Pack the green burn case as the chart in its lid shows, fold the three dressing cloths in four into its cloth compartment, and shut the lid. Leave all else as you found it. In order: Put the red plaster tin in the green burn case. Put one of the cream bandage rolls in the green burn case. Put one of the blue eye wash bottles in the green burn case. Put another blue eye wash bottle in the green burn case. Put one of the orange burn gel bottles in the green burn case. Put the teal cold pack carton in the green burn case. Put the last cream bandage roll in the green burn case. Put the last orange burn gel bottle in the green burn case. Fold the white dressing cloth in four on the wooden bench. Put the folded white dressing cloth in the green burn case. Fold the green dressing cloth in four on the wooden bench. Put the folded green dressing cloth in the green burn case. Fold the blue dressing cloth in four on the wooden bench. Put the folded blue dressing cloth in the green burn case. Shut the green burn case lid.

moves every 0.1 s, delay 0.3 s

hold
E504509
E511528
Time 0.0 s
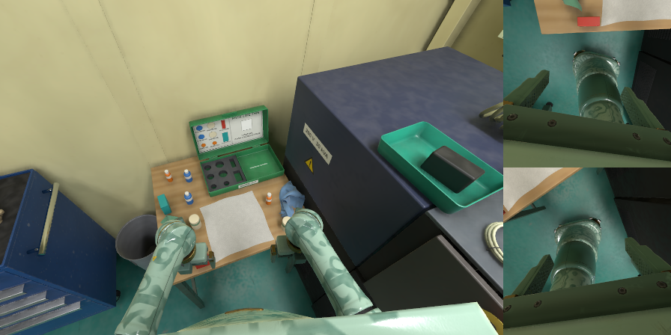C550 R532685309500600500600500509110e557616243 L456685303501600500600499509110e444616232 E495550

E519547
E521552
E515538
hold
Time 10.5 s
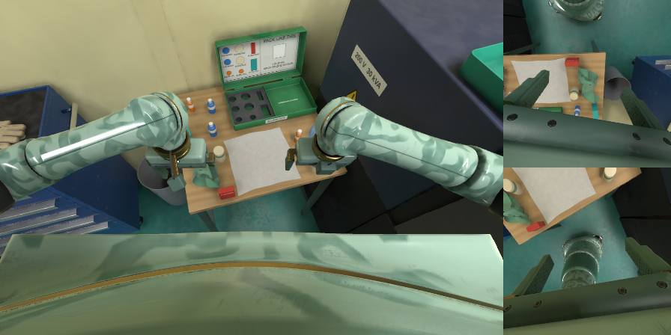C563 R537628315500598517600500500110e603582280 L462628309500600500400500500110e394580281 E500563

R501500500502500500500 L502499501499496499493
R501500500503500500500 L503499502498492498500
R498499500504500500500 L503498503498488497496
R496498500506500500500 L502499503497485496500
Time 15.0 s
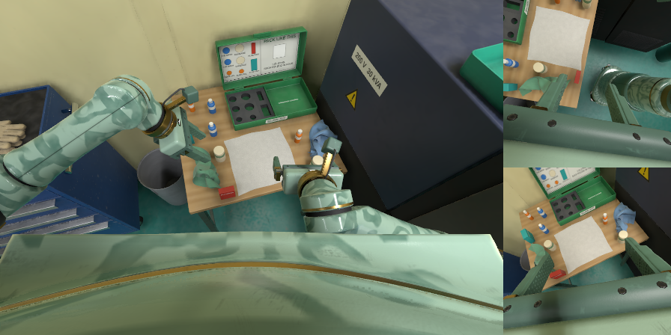C563 R529623317500565576600500501110e595602250 L471623326546588512526500403060e391584272 E500563

Re489504485
R500499500
hold
hold
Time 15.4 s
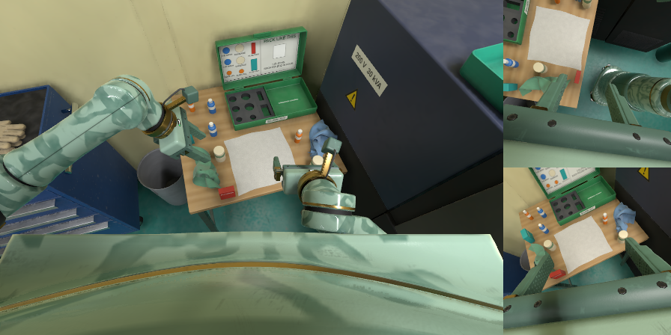C563 R530623317500565576600500500110e586607235 L471623326546588512526500403060e391584272 E500563

hold
R500502499e497503495 L500502499
R500506500e491509488 L500506500e496502502
R500511500e486515484 L500511500e495504503
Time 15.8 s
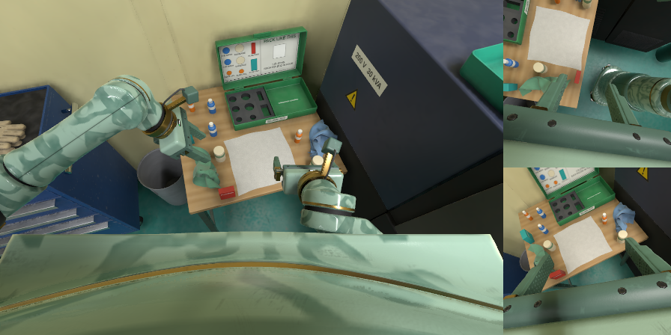C563 R530623317500565576600500500110e585608234 L471623326545588512526500403060e391584272 E500563

R500515500e486519484 L499515500e495509504
R500520500e486522485 L499520499e496514503
R500524500e487523485 L500524500e497517502
R500526499e488522486 L501526500e498518501
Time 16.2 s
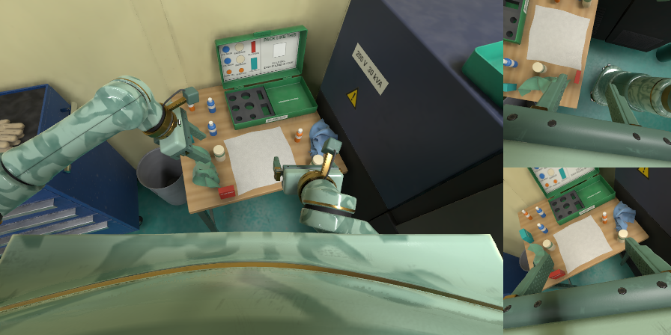C563 R529624317500565576600500500110e582609230 L471623326546588512526500403060e390583273 E500563

R501524499e490522489 L500524500e498518501
R500521499e491522492 L500521500e497518502
R500521500e491522493 L500520500e497518502
R500522500e491522493 L500521500e498519502
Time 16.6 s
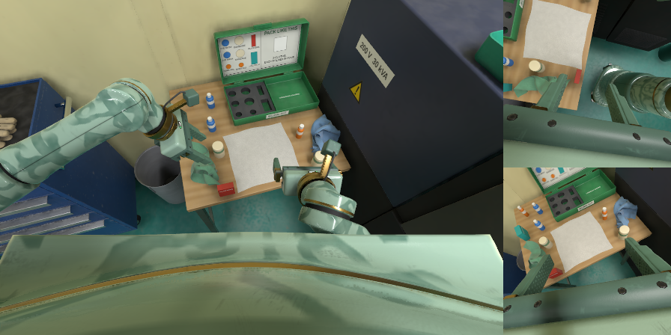C563 R530625317500564576600500500110e576609224 L471625325546588512526500403060e389581274 E500563

R500522500e492522493 L500522500e498520501
R500522500e492521493 L500522500e498520501
R500521500e492520494 L500521500e498519501
R500520500e492520494 L500520499e498518502
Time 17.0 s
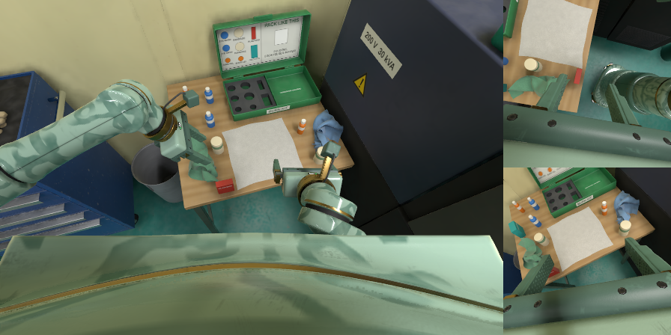C563 R530625316500564577600500500110e573609220 L471625325545588512526500403060e388580274 E500563

R500519500e492520495 L500519499e498518502
R500521499e493520494 L500521500e498519502
R500521499e493520495 L501521500e498520502
R500521500e492521495 L500521500e498520502
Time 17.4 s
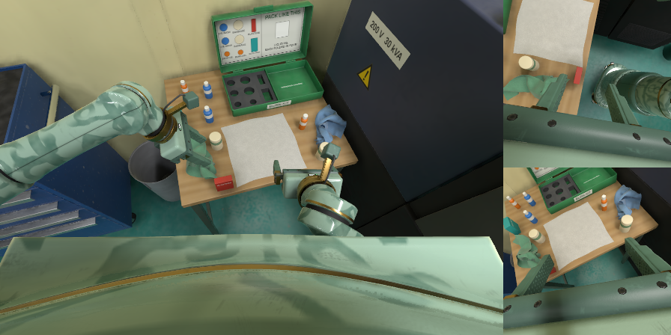C563 R530625316500564577600499500110e569610216 L471625324545588512526500403060e387580274 E500563

R500521500e492520495 L500521500e498520502
R500521500e492520495 L500520500e498519502
R500520500e493520496 L500520500e498519502
R500522500499500500500e495520497 L500521500e498520502
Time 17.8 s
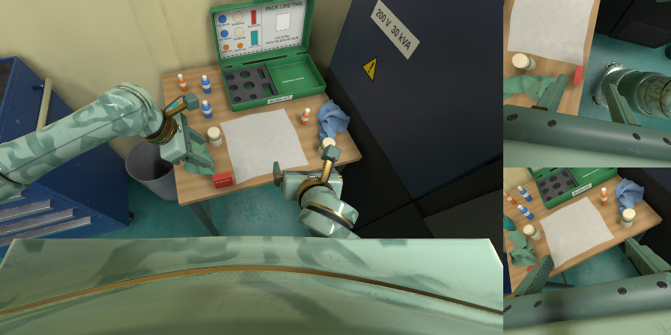C563 R529625315500564577600500500110e566609214 L471625323546588512526500403060e387578274 E500563

R500522500e497520498 L500521500e498519502
R500523500e499520499 L501520500e498519503
R500523499499500500500e500521500 L501520499e498519503
R501525499e500521500 L500521499e497519503
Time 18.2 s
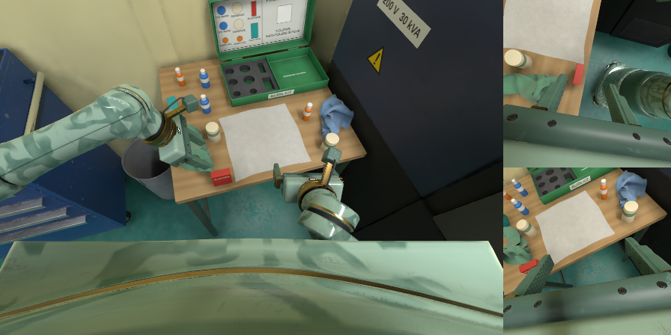C563 R529625313500565576600499500110e564608211 L471625322545588512526500403060e386577273 E500563

R500523500499500500500e499521501 L500520500e497519503
R500520500499500500500e498521501 L500517500e497517504
R500514500e498517501 L500511500e497513504
R500508500499500500500e499510501 L500506500e497506503
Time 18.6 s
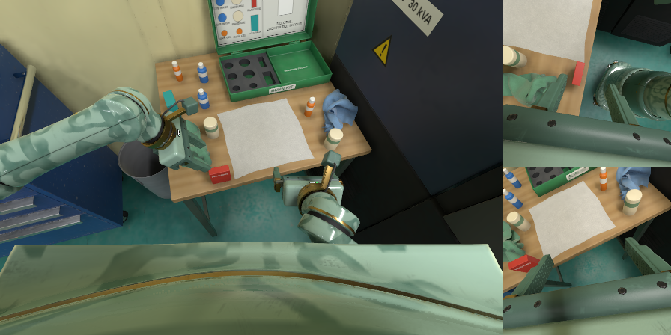C563 R530626311500566575600499500110e563607209 L471625320546588512526500403060e385576273 E500563

R500503499e500503501
Re501500500
hold
hold
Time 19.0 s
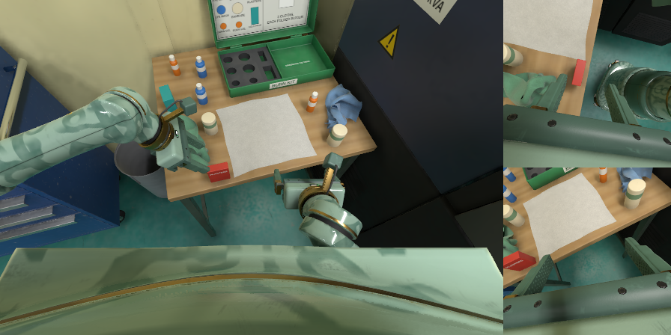C563 R530625310500567575600499500110e563607208 L471623318545588512526500403060e384574273 E500563

L501503501500500500496
L502507502500500500491
L503514503
L504519504500500500497
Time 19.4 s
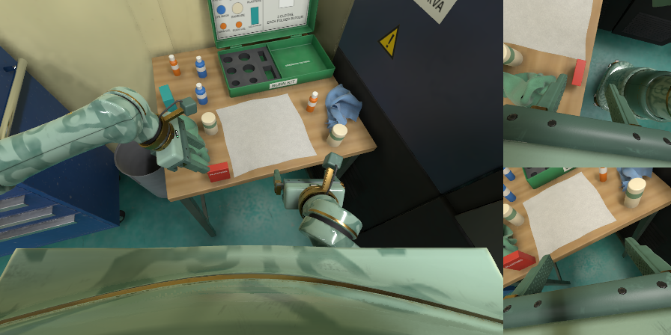C563 R530626310500567574600499500110e563607208 L471623318545588512526500403060e384574273 E500563

L504524507
L505526508
L505527507
L505524505
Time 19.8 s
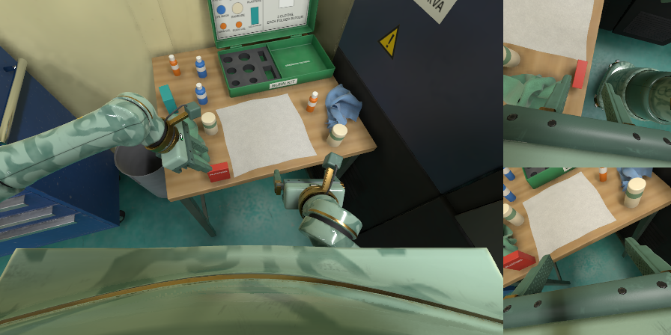C563 R530626310500567574600499500110e563607208 L472628320545588512526500403048e386577273 E500563

L504521503
L504519502
L504517501
L503516501
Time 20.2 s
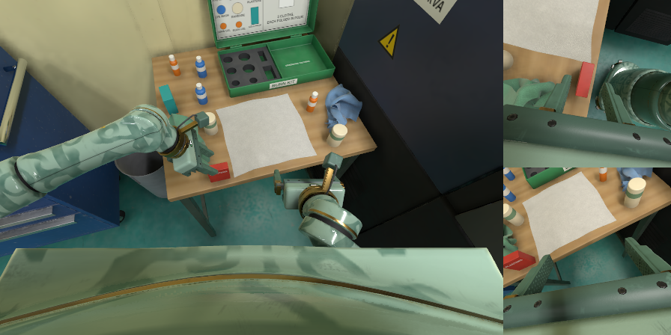C563 R530626310500567574600499500110e563607208 L474639323546588512526500403048e391582273 E500563

L502514500
L502511500
L502508500
L501505501
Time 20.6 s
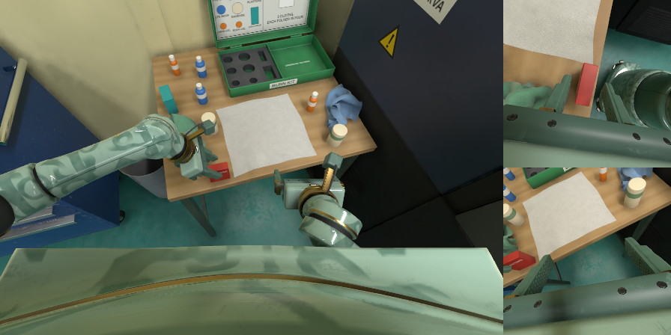C563 R530626310500567574600499500110e563607208 L475646323545588512526500403048e394585273 E500563

L500503500
L500501500
hold
hold
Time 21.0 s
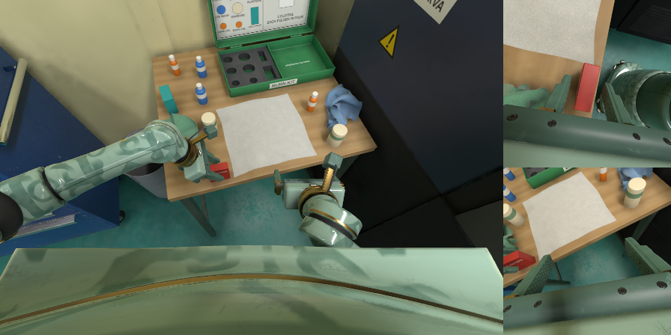C563 R530626310500567574600499500110e563607208 L476650323545588512526500403048e396587272 E500563

L500499500500501500495
L500500501
L500500501500500500495
hold
L500499500500500500495
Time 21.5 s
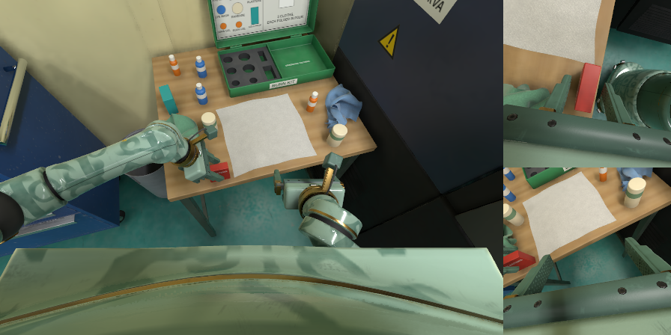C563 R530626310500567574600499500110e563607208 L476650323546588512525500403045e396587272 E500563

hold
L500500500500500500495
hold
L500500499500500500495
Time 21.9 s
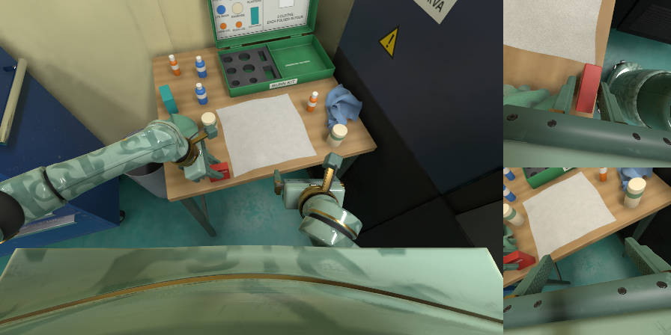C563 R530626310500567574600499500110e563607208 L476650324546588512525500403035e396587273 E500563

hold
L500499500500500500495
hold
L500500500501500500495
